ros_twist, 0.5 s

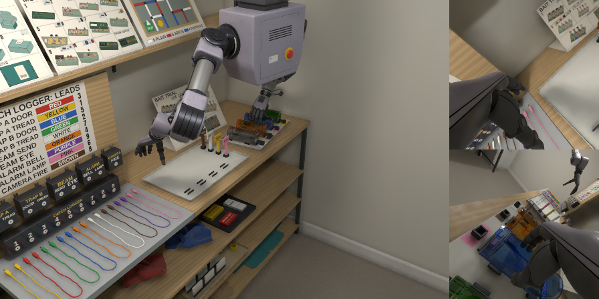R 395 -440 55, 12 4 -99, -35 94 0, 54, tips 15 12 125, 24 81 126, 5 81 125, -14 80 122, -34 77 109. L 246 377 204, 0 0 -100, -100 0 0, 96, tips 15 12 123, 26 -105 124, 5 -106 125, -16 -106 122, -40 -102 103. Base. Camera -1051 1169 1060, 65 -59 -49, -68 -73 -2

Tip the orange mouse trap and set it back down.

right_twist: {linear: {x: -0.011, y: 0.038, z: 0.114}, angular: {x: 0.00, y: 0.00, z: 0.00}}
right_gripper: {position: 0.083}
right_thumb: {thumb_x: 0.000, thumb_y: -0.031, thumb_z: 0.000}
right_index: {index_x: 0.003, index_y: 0.032, index_z: 0.000}
right_middle: {middle_x: 0.000, middle_y: 0.031, middle_z: 0.000}
right_ring: {ring_x: -0.003, ring_y: 0.033, ring_z: -0.002}
right_little: {little_x: -0.009, little_y: 0.037, little_z: -0.005}
left_twist: {linear: {x: 0.000, y: 0.000, z: 0.000}, angular: {x: 0.00, y: 0.00, z: 0.00}}
left_gripper: {position: 0.096}
left_thumb: {thumb_x: 0.000, thumb_y: 0.000, thumb_z: 0.000}
left_index: {index_x: 0.000, index_y: 0.000, index_z: 0.000}
left_middle: {middle_x: 0.000, middle_y: 0.000, middle_z: 0.000}
left_ring: {ring_x: 0.000, ring_y: 0.000, ring_z: 0.000}
left_little: {little_x: 0.000, little_y: 0.000, little_z: 0.000}
cmd_vel: {linear: {x: 0.000, y: 0.000}, angular: {z: 0.000}}
